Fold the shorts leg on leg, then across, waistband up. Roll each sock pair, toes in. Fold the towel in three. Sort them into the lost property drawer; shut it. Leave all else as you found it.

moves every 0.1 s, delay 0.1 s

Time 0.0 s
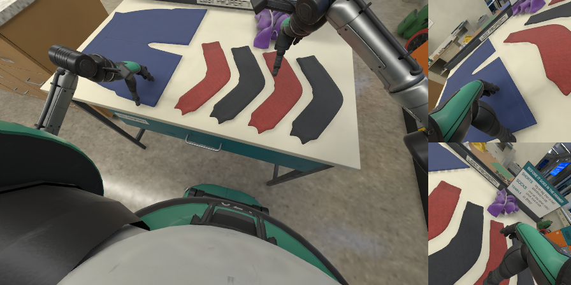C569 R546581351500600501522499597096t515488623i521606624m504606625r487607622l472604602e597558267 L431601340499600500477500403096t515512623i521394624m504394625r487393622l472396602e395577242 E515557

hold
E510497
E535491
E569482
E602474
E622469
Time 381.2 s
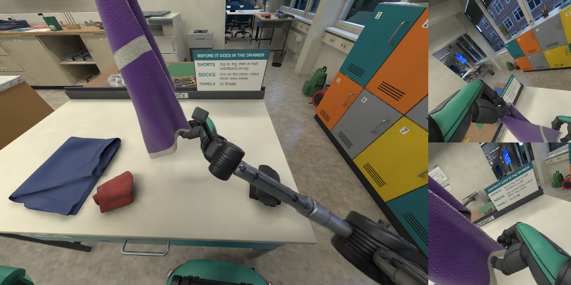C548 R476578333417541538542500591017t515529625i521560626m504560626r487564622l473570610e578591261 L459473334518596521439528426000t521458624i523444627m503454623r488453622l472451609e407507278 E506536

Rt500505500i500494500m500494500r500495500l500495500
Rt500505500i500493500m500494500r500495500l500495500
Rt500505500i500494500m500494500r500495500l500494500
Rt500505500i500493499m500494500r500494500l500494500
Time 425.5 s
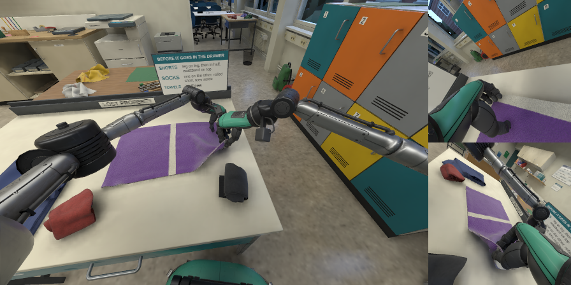C548 R507589330484598507410482539000t518537625i521551626m505546625r487546622l472549610e605555270 L502611376500600500431500428052t515487624i521420626m504420625r488419622l472417609e433556293 E506536

Lm500499500
L500505499
hold
Lt501498501
Lt500496501i500503500m499502501r500503500l500503500
Lt500495501i500505500m499505501r500505500l500505500
L499506498t500495500i500505500m500505500r500505500l500505500
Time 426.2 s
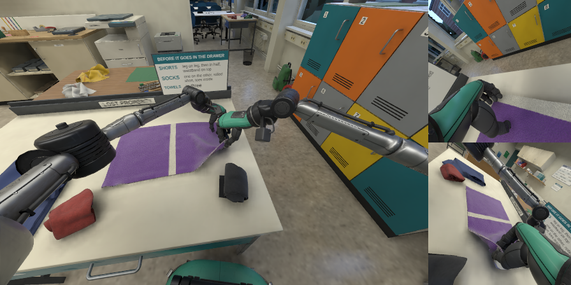C548 R507589330484598507410482539000t518537625i521551626m505546625r487546622l472549610e605555270 L502611376500600501431501428049t515486625i521422626m504422626r488422622l472420609e433556294 E506536

L498506497t500495500i500505500m500506500r500505500l500505500
L497506497t500495500i500506500m500506500r500505500l500505500
L497506498t501495500m500505500r500505500l500505500
L497506498t501495500i500506500m500506500r500505500l500505500
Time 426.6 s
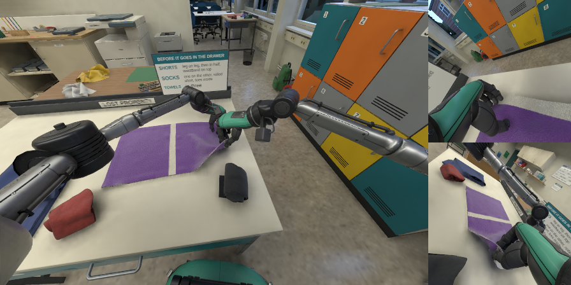C548 R507589330484598507410482539000t518537625i521551626m505546625r487546622l472549610e605555270 L502611375500600501431501428038t515482625i521428626m504429625r488428622l472427609e432556293 E506536

L497506498t500495500i500506500m500505500r500505500l500505500
L497506497t500495500i500506500m500505500r500505500l500505500
Lt500494500i500506500m500505500r500505500l500505500
L498506498t500494500i500506500m500505500r500505500l500505500
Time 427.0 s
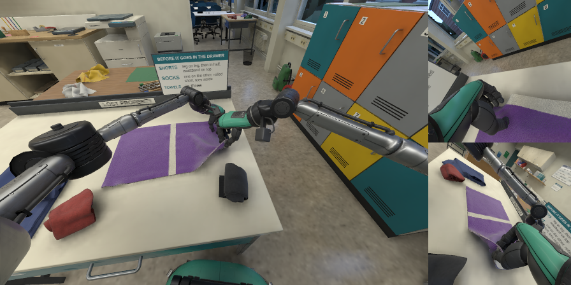C548 R507589330484598507410482539000t518537625i521551626m505546625r487546622l472549610e605555270 L501611375500600501431501428029t515478625i521434626m504435625r488434622l472432609e431556293 E506536

L498506498t500494500i500506500m500505500r500505500l500505500
L497506497t500493500i500507500m500505500r500505500l500505500
Lt500493500i500507500m500505500r500505500l500505500
L497506498t501493499i500507499m500505500r500505500l501505500
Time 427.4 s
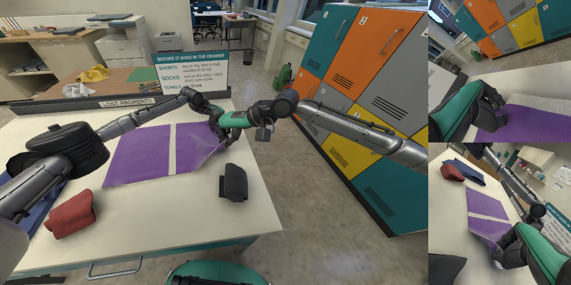C548 R507589330484598507410482539000t518537625i521551626m505546625r487546622l472549610e605555270 L500611374500600501431501428017t514473625i521442626m504441625r488440622l472439609e429556293 E506536

L497506498t501492499i500507499m500505500r500505500l501505500
L497506498i500506499m500505500r500506500l500505500
L498505498t500495500i500505499m500505500r500506500l500505500
L498506497t500499500i500505499m500505500r500506500l500505500
